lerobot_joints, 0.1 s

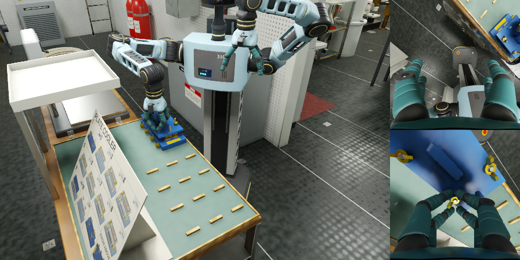R joints 111 36 -106 99 -74 85 145, 475 -129 99, 0 -1 -100, -7 100 -1, 1, tips 19 -10 131, 19 8 130, -19 10 131, -19 -8 131. L joints 157 39 -118 97 -40 104 -39, 372 176 341, 0 0 -100, 0 -100 0, 112, tips 19 66 131, 19 -66 131, -19 -66 131, -19 66 131. Torso joints 626. Base. Camera 1299 331 710, -78 -28 -56, -33 94 -2
{"right_j1.pos": 111.1, "right_j2.pos": 36.0, "right_j3.pos": -106.1, "right_j4.pos": 98.5, "right_j5.pos": -73.9, "right_j6.pos": 84.6, "right_j7.pos": 145.2, "right_grip.pos": 1, "right_thumb_x.pos": 18.8, "right_thumb_y.pos": -9.6, "right_thumb_z.pos": 130.9, "right_index_x.pos": 18.6, "right_index_y.pos": 7.9, "right_index_z.pos": 130.4, "right_middle_x.pos": -18.6, "right_middle_y.pos": 9.7, "right_middle_z.pos": 131.0, "right_ring_x.pos": -18.6, "right_ring_y.pos": -8.4, "right_ring_z.pos": 130.6, "left_j1.pos": 156.9, "left_j2.pos": 39.1, "left_j3.pos": -118.3, "left_j4.pos": 96.8, "left_j5.pos": -39.7, "left_j6.pos": 103.7, "left_j7.pos": -39.2, "left_grip.pos": 100, "left_thumb_x.pos": 18.6, "left_thumb_y.pos": 66.1, "left_thumb_z.pos": 131.0, "left_index_x.pos": 18.6, "left_index_y.pos": -66.1, "left_index_z.pos": 131.0, "left_middle_x.pos": -18.6, "left_middle_y.pos": -66.1, "left_middle_z.pos": 131.0, "left_ring_x.pos": -18.6, "left_ring_y.pos": 66.1, "left_ring_z.pos": 131.0, "t1.pos": 625.7, "forward.pos": 0.0, "left.pos": 0.0, "turn_left.pos": 0.0}

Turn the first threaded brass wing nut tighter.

{"right_j1.pos": 111.1, "right_j2.pos": 35.9, "right_j3.pos": -106.2, "right_j4.pos": 98.5, "right_j5.pos": -73.8, "right_j6.pos": 84.5, "right_j7.pos": 146.5, "right_grip.pos": 5, "right_thumb_x.pos": 18.8, "right_thumb_y.pos": -9.7, "right_thumb_z.pos": 130.6, "right_index_x.pos": 18.6, "right_index_y.pos": 12.9, "right_index_z.pos": 132.4, "right_middle_x.pos": -18.6, "right_middle_y.pos": 10.1, "right_middle_z.pos": 130.8, "right_ring_x.pos": -18.6, "right_ring_y.pos": -13.0, "right_ring_z.pos": 132.3, "left_j1.pos": 156.9, "left_j2.pos": 39.1, "left_j3.pos": -118.3, "left_j4.pos": 96.8, "left_j5.pos": -39.7, "left_j6.pos": 103.7, "left_j7.pos": -39.2, "left_grip.pos": 100, "left_thumb_x.pos": 18.6, "left_thumb_y.pos": 66.1, "left_thumb_z.pos": 131.0, "left_index_x.pos": 18.6, "left_index_y.pos": -66.1, "left_index_z.pos": 131.0, "left_middle_x.pos": -18.6, "left_middle_y.pos": -66.1, "left_middle_z.pos": 131.0, "left_ring_x.pos": -18.6, "left_ring_y.pos": 66.1, "left_ring_z.pos": 131.0, "t1.pos": 625.6, "forward.pos": 0.0, "left.pos": 0.0, "turn_left.pos": 0.0}
